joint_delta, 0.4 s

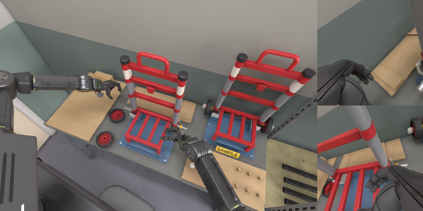R joints 42 58 -57 116 79 -43 76, 460 -94 183, -25 85 -47, 90 1 -44, 39, tips 13 13 104, 20 65 105, 6 65 105, -8 34 55, -18 33 50. L joints 94 61 -121 99 55 -24 57, 573 273 134, 8 -18 -98, -98 15 -11, 51, tips 13 -8 104, 20 -71 106, 5 -72 105, -9 -34 55, -18 -33 50. Torso joints 692. Base. Camera 162 -223 890, 50 27 -83, 47 -88 0

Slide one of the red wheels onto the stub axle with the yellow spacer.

R591308409523268376580501t500500500i501500500m500500500r500500500l500500500 L501501500501501500499500t500500500i500500500m500500500r500500500l500500500 B500500500
